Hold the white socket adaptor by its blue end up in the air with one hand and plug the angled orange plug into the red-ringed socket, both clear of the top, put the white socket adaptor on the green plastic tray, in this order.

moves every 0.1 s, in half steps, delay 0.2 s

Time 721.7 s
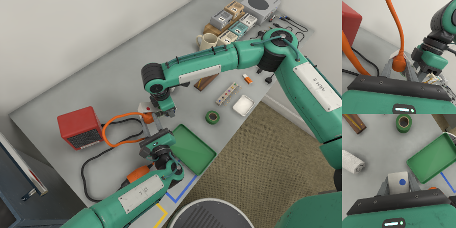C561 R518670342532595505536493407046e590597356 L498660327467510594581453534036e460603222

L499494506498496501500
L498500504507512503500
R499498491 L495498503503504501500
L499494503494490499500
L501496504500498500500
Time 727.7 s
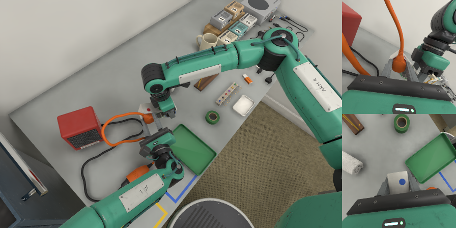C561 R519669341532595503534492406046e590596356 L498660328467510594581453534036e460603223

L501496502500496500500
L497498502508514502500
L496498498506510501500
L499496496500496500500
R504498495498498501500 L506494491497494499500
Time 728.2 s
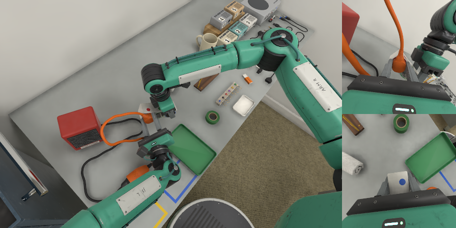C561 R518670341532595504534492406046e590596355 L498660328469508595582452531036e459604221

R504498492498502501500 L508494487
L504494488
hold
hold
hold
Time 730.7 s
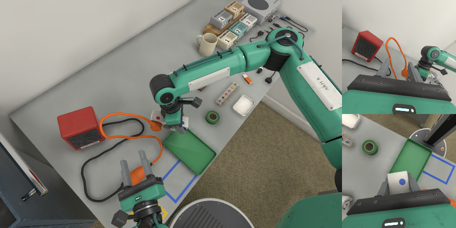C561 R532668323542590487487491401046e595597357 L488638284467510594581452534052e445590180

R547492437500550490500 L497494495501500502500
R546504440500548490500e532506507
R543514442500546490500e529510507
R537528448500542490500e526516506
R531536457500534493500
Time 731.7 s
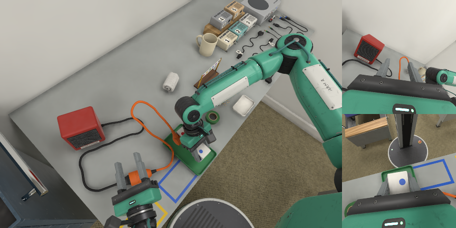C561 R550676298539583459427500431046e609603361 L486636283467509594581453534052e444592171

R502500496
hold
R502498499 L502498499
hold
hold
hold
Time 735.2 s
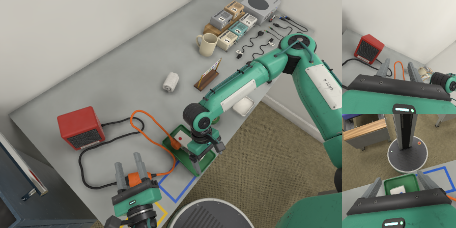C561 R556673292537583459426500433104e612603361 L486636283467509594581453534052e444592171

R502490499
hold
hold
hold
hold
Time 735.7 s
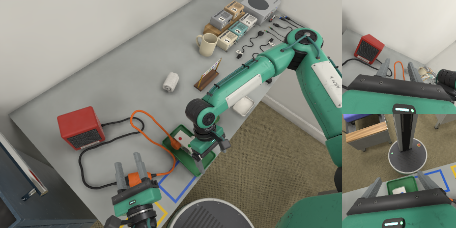C561 R557667291537583459426500433104e613598361 L486636283467509594581453534052e444592172

hold
hold
R500500500
hold
hold
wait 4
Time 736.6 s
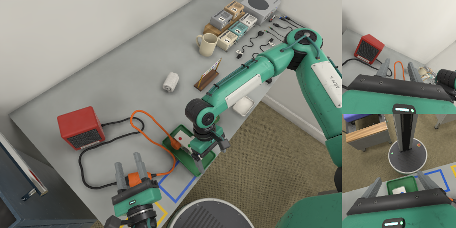C561 R556667291537583459426500433104e612599361 L486636283467509594581453534052e444592172

hold
hold
hold
hold
hold
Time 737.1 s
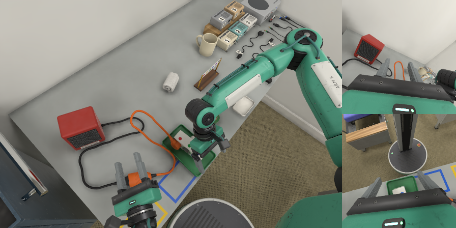C561 R556667291537583459426500433104e612599361 L486636283467509594581453534052e444592172

done
